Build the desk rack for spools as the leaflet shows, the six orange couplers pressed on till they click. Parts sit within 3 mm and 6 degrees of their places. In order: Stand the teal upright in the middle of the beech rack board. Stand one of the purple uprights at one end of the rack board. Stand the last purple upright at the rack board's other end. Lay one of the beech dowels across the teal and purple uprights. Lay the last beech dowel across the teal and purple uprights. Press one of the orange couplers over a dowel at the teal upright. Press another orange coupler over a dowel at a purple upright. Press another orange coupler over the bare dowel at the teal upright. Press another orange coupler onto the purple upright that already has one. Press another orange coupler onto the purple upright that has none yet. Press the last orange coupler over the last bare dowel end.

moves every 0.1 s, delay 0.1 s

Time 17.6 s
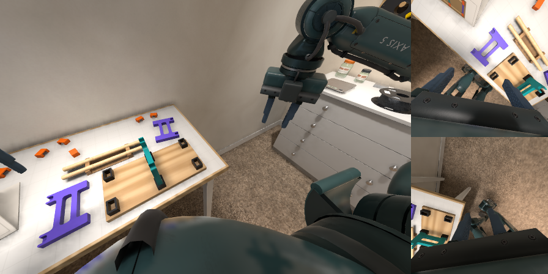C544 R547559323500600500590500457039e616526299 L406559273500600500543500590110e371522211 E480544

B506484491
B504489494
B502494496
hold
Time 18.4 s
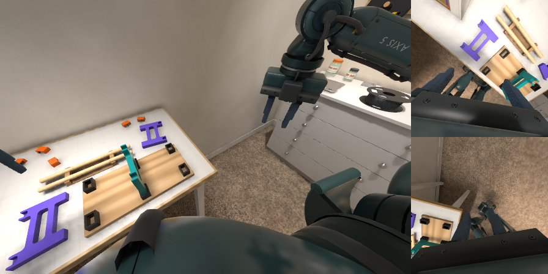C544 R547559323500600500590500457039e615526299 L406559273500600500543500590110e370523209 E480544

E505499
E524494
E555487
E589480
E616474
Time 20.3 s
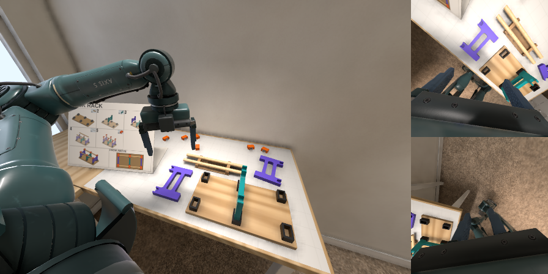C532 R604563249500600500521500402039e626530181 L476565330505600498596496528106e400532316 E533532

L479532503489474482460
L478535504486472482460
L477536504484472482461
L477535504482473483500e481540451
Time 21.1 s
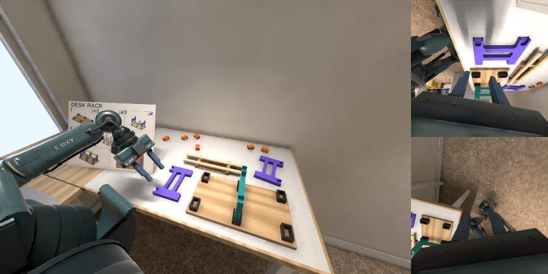C532 R604563249500600500521500402039e626530181 L458593333559579481544489589044e383563283 E533532

L493522502492493496500
L498512501497498499500
hold
hold
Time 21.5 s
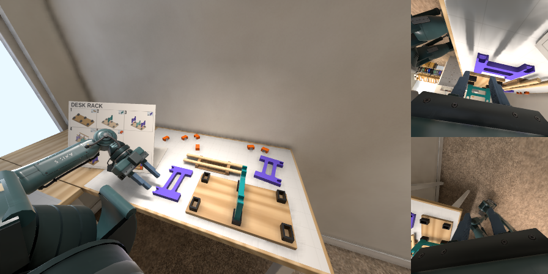C532 R604563249500600500521500402039e626530181 L454603334569569478530501595044e383566279 E533532

hold
hold
hold
hold
L501507499
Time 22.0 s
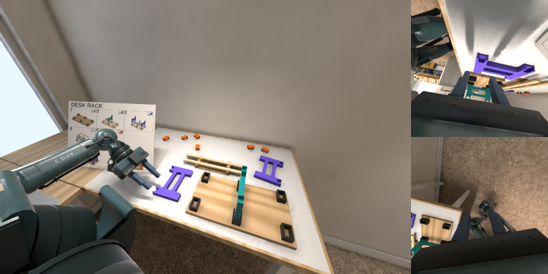C532 R604563249500600500521500402039e626530181 L454603334568570478531500595044e383566279 E533532

L503516498500499500500
L503521498500499501500
L502522498500500501494e501504500
L501518499e500504498
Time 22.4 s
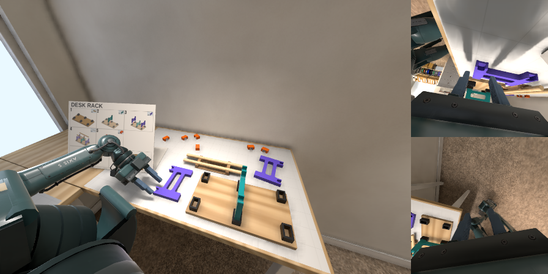C532 R604563249500600500521500402039e626530181 L455611333568570478530501595042e383567279 E533532

L500513500
hold
L500502500
hold
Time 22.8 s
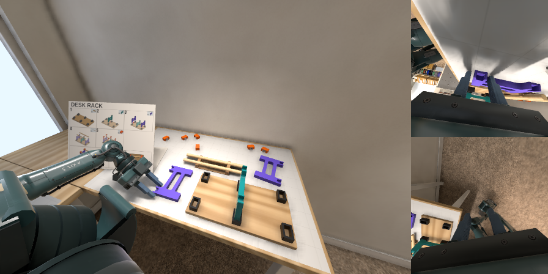C532 R604563249500600500521500402039e626530181 L455614333568570478530501595038e383567279 E533532

L500500500500500500462
hold
hold
hold
hold
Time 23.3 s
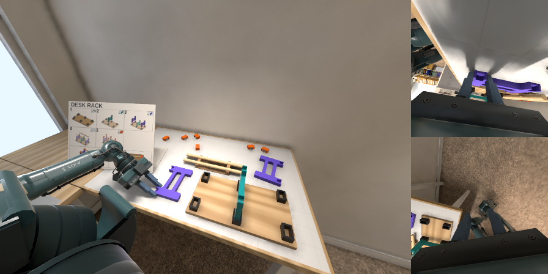C532 R604563249500600500521500402039e626530181 L455614333568570478530501595027e383567279 E533532

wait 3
L500489500499498501500
L500475500496495502500
L502460500488488504500e498494500
L507449499481481505500e499492505
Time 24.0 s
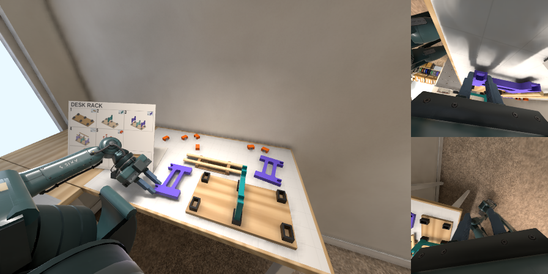C532 R604563249500600500521500402039e626530181 L455609333567571479526504596027e383566278 E533532

L514445499479478507500e499489510
L521446498477476507500e501486517
L530449497476476507500e503483524
L538454497476476507500e505480529
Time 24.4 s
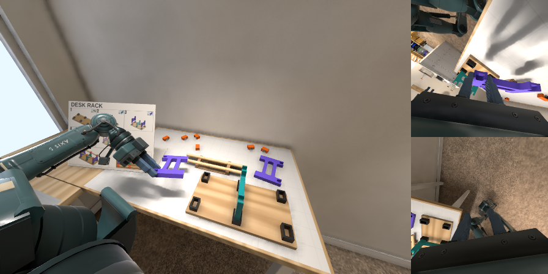C532 R604563249500600500521500402039e626530181 L461586332567571479493534594027e382561283 E533532

L544460497477476507500e510476535
L548465496477475507500e513475536
L551470496477475507500
L552474497478475507500
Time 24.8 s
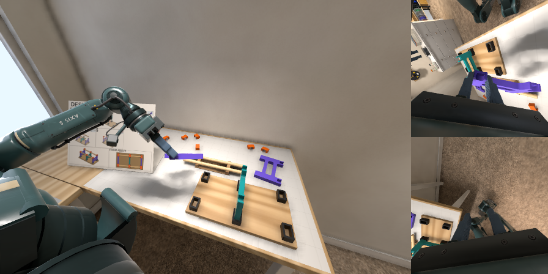C532 R604563249500600500521500402039e626530181 L483566331567571479454563563027e389547302 E533532

L555479496477476508500
L556481496477476507500
L557483496477475507500e537467534
L557486496478475507500e541465530
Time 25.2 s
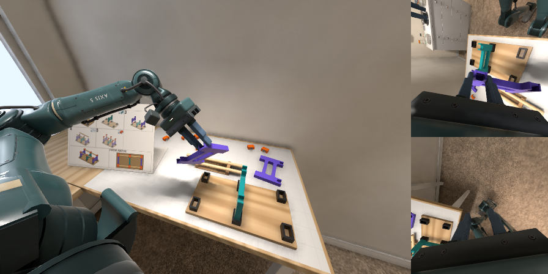C532 R604563249500600500521500402039e626530181 L507557329567571478431570518027e403533319 E533532

L559489497478474508500
L559492497477474508500
L559495497477475507500
L559499497478475507500e553471512
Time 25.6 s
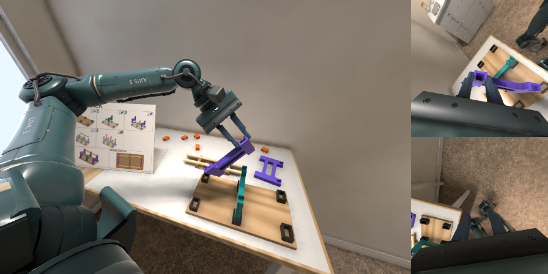C532 R604563249500600500521500402039e626530181 L530553327566572478425561474027e419522328 E533532

L558508498478475507500
L556516498478474508500
L548529499478475508500
L540540500477475507500
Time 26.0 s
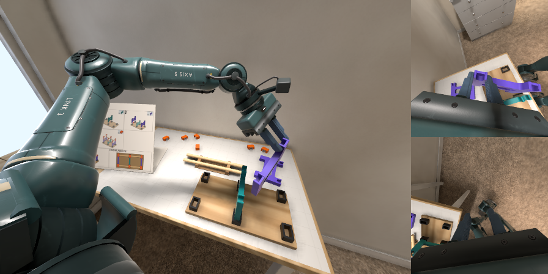C532 R604563249500600500521500402039e626530181 L555556325566572478437537431027e444512333 E533532

L526549501478475507500
L512550502481478507500
L503541503488486504500
L500528503
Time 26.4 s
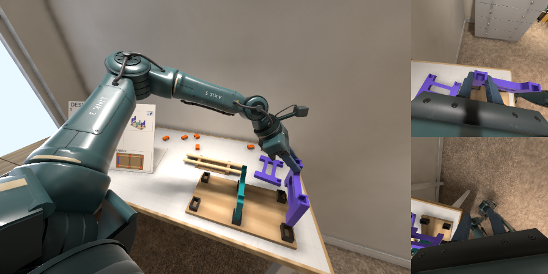C532 R604563249500600500521500402039e626530181 L568576324566572478465504407027e459514334 E533532

L499514501499499501500
hold
hold
hold
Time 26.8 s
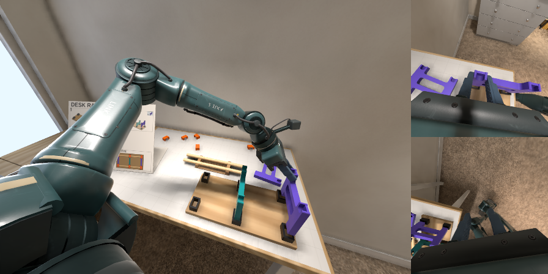C532 R604563249500600500521500402039e626530181 L568583325566572478469500405027e461517335 E533532

hold
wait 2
L499504501500499500500
L499509502
L499510501
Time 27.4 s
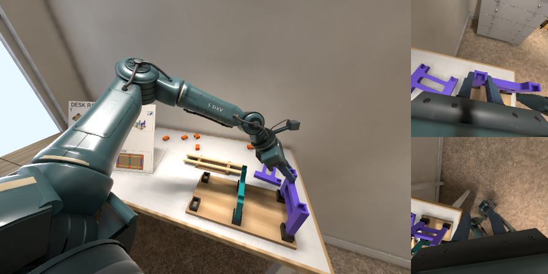C532 R604563249500600500521500402039e626530181 L568585325566572479470500405027e462517336 E533532

L500509501
L500505500
L500502500501500500500
hold
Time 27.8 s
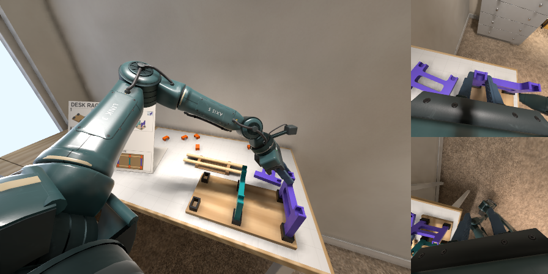C532 R604563249500600500521500402039e626530181 L568588325566572479470500405027e462518336 E533532

hold
L500503500
L500506500
L500508501
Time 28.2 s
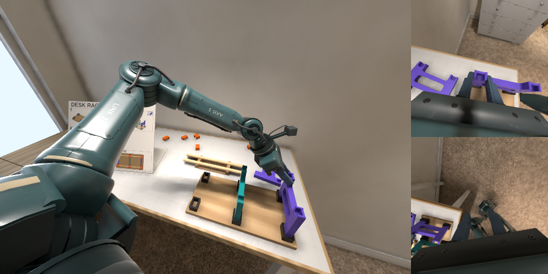C532 R604563249500600500521500402039e626530181 L568589325566572480470501405027e463518336 E533532

L500507501
L500505501
hold
hold
L500502500500500500512
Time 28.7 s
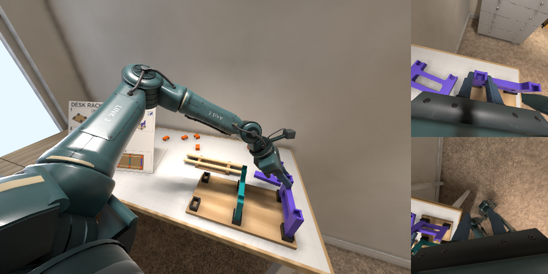C532 R604563249500600500521500402039e626530181 L568591325566572479470500405027e463520336 E533532

hold
hold
hold
hold
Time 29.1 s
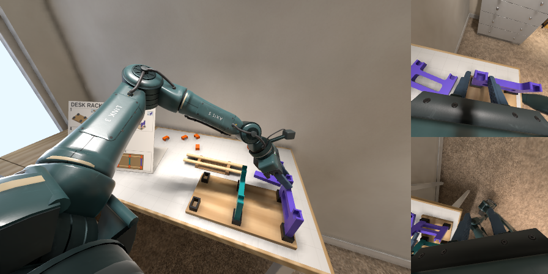C532 R604563249500600500521500402039e626530181 L568591325566572479470500405039e463520336 E533532

hold
hold
hold
hold
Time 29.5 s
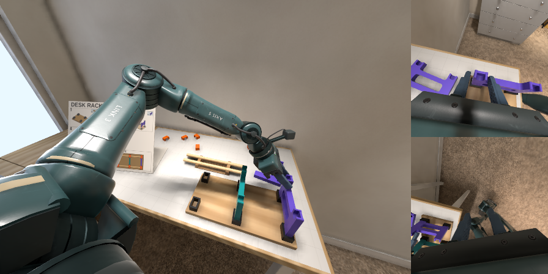C532 R604563249500600500521500402039e626530181 L568591325566572479470500405039e463520336 E533532

R496501512501492502505 L494490500501500501500
R492502527503483505500 L484481501503502502500
R488504541506475507500 L467477502507506506500
R485506552508468508500 L450478503511510510500
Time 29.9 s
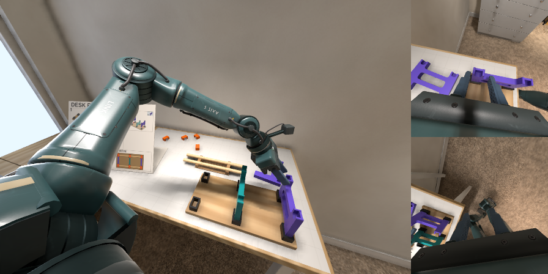C532 R601563257495600503538505408044e627529185 L562586326564574480467503406039e459516335 E533532

R483507556510465507500 L441480503513512511500
R482507559513464507500 L437482503513513512500
R483506559514464507500e499501541 L436484502512514513500e455496488
R484506558515464506500 L436485502512515514500e454510492
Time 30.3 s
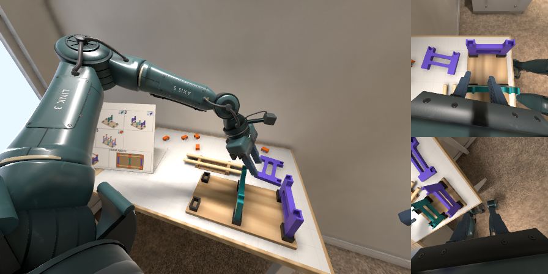C532 R594566281480597511577523441044e628528203 L537577327547587486450513414039e442507330 E533532

R483507559517465505500 L435486504511515514500e456514491
R483507558518466504500 L435486505510515514500
R483509558520466503500 L435485503509516515500e462515487
R484512557521467502500 L436485503508516515500e466518488
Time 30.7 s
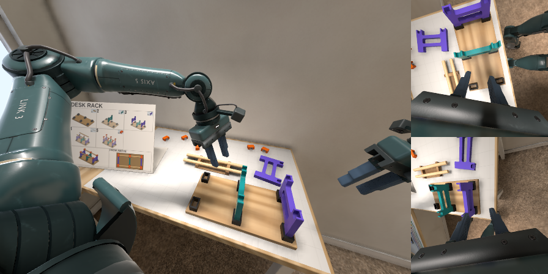C532 R587569307464591519593537495044e626531223 L509570328526596492430514430039e422511325 E533532

R484517556522468502500 L436486504507516515500
R485522553524469501500 L440487503506515514500
R486529548525470500500 L454490502504512511500
R488536543526471500500 L470493502502508508500
